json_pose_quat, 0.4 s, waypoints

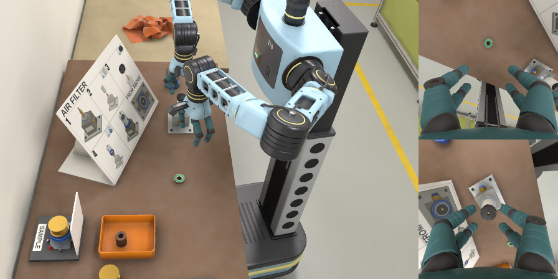R 353 -96 151, 0 1 -100, -79 61 0, 39, tips 19 -28 131, 19 28 131, -19 28 131, -19 -28 132. L 370 155 205, 0 0 -100, 27 -96 0, 65, tips 19 41 131, 19 -40 131, -19 -40 131, -19 40 131. Base. Camera 629 1024 1109, -23 -66 -72, -96 25 8
{"right": {"position": [0.353, -0.096, 0.151], "rotation": [0.002, -0.441, 0.897, 0.002], "gripper": 0.039, "thumb": [0.019, -0.028, 0.131], "index": [0.019, 0.028, 0.131], "middle": [-0.019, 0.028, 0.131], "ring": [-0.019, -0.028, 0.132]}, "left": {"position": [0.370, 0.155, 0.205], "rotation": [0.001, 0.990, 0.138, -0.001], "gripper": 0.065, "thumb": [0.019, 0.041, 0.131], "index": [0.019, -0.040, 0.131], "middle": [-0.019, -0.040, 0.131], "ring": [-0.019, 0.040, 0.131]}, "base": [0.000, 0.000, 0.000]}

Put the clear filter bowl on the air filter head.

{"right": {"position": [0.351, -0.130, 0.194], "rotation": [0.002, -0.781, 0.625, -0.001], "gripper": 0.045, "thumb": [0.019, -0.031, 0.131], "index": [0.019, 0.031, 0.131], "middle": [-0.019, 0.031, 0.131], "ring": [-0.019, -0.031, 0.131]}, "left": {"index": [0.019, -0.041, 0.131], "middle": [-0.019, -0.041, 0.131], "ring": [-0.019, 0.041, 0.131]}}
